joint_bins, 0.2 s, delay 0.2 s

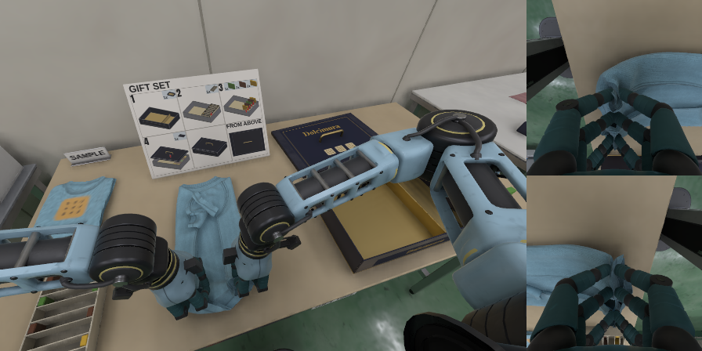R joints 90 38 -101 133 -100 71 96, 303 -38 71, 0 19 -98, -100 0 0, 0, tips 18 -10 128, 19 6 126, -19 7 127, -19 -9 128. L joints 95 43 -106 136 -98 67 93, 304 61 71, 0 -19 -98, 100 -1 0, 0, tips 19 11 128, 19 -6 126, -19 -4 126, -19 5 126. Torso joints 654. Base. Head -17 46. Camera 130 -24 555, 66 -21 -72, -30 -95 0

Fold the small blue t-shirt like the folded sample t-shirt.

134 128 138 124 142 135 123 0 128 128 128 128 128 128 128 128 128 128 128 128 134 129 138 124 143 135 122 0 128 128 128 128 128 128 128 128 128 128 128 128 128 128 128 128 128 128
